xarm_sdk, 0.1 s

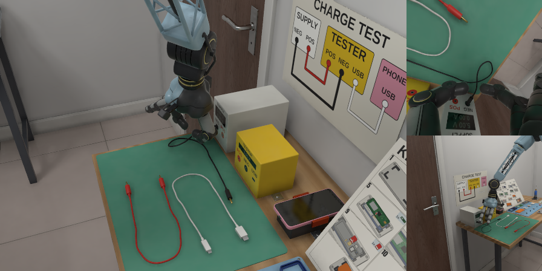R 633 220 75, 1 23 -97, -56 81 19, 20, tips 0 -23 158, 30 125 157, 0 21 160, -30 124 158. Camera 480 -601 692, 18 78 -60, 98 -22 0
arm.set_servo_cartesian([633.1, 220.3, 75.0, 169.1, 8.2, -147.1])
arm.set_gripper_position(113)
arm.move_thumb(0.0, -22.8, 157.7)
arm.move_index(30.3, 125.0, 156.6)
arm.move_middle(0.0, 20.7, 160.0)
arm.move_ring(-30.3, 123.9, 157.7)

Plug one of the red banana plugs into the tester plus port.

arm.set_servo_cartesian([601.7, 176.0, 73.8, 169.4, 7.7, -127.1])
arm.set_gripper_position(115)
arm.move_thumb(0.0, -23.1, 157.7)
arm.move_index(30.3, 124.9, 156.7)
arm.move_middle(0.0, 20.9, 159.9)
arm.move_ring(-30.3, 124.8, 157.2)
